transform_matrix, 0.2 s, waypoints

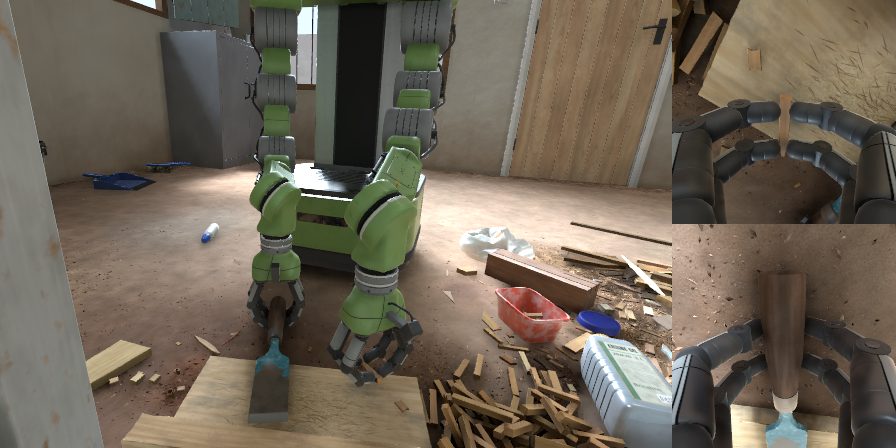R 473 -5 32, 0 0 -100, -41 91 0, 29, tips 18 -22 146, 18 22 147, -18 21 146, -18 -22 146. L 599 214 59, 0 1 -100, 73 -69 0, 6, tips 18 11 130, 18 -10 130, -18 -10 130, -18 10 130. Camera 1042 287 439, -91 -28 -31, -30 95 4
right matrix: -0.914 -0.406 0.000 0.473 -0.406 0.914 -0.004 -0.005 0.001 -0.004 -1.000 0.032; gripper: 0.029; thumb: 0.018 -0.022 0.146; index: 0.018 0.022 0.147; middle: -0.018 0.021 0.146; ring: -0.018 -0.022 0.146
left matrix: 0.687 0.727 -0.001 0.599 0.727 -0.687 0.006 0.214 0.004 -0.004 -1.000 0.059; gripper: 0.006; thumb: 0.018 0.011 0.130; index: 0.018 -0.010 0.130; middle: -0.018 -0.010 0.130; ring: -0.018 0.010 0.130

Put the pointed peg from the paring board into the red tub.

right matrix: -0.914 -0.406 0.001 0.473 -0.406 0.914 -0.004 -0.005 0.000 -0.004 -1.000 0.033; gripper: 0.014; thumb: 0.018 -0.011 0.142; index: 0.018 0.005 0.140; middle: -0.018 0.005 0.140; ring: -0.018 -0.005 0.140
left matrix: 0.687 0.727 -0.005 0.597 0.727 -0.686 0.006 0.216 0.001 -0.008 -1.000 0.066; gripper: 0.000; thumb: 0.018 0.010 0.129; index: 0.018 -0.007 0.128; middle: -0.018 -0.007 0.128; ring: -0.018 0.007 0.128
